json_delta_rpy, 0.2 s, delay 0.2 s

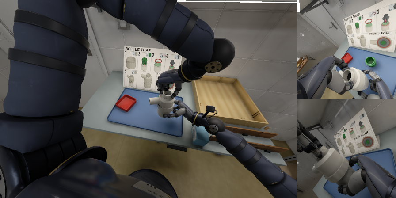R 434 103 122, -41 88 -24, 90 43 0, 61, tips 15 8 125, 23 83 125, 6 84 125, -10 42 56, -22 42 50. L 431 106 239, 0 0 -100, -26 -97 0, 34, tips 16 -22 124, 24 -70 125, 6 -71 126, -10 -43 56, -22 -42 51. Camera 121 37 534, 60 31 -74, 46 -89 0

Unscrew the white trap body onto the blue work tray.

{"right": {"grip": 0.48}, "left": {"position": {"x": 0.3, "y": -0.5, "z": 6.9}, "grip": 0.20, "index": {"index_x": 0.2, "index_y": 1.0, "index_z": 0.0}}}
